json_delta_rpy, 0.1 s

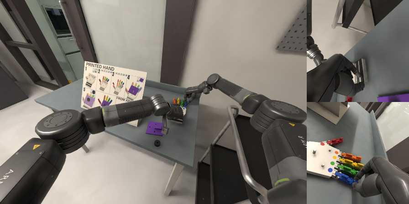R 642 -406 25, 3 6 -100, 74 67 6, 0, tips 15 37 124, 16 54 126, 7 44 65, -10 43 58, -22 41 52. L 511 -241 26, 48 -7 -88, 12 99 -1, 5, tips 15 -32 125, 15 -61 126, 6 -44 74, -10 -40 66, -21 -40 60. Base. Head -14 32. Camera 141 -24 471, 76 -20 -62, -24 -97 3

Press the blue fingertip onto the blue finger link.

{"right": {"position": {"x": -0.7, "y": 0.9, "z": 0.9}}, "left": {"grip": 0.06}}
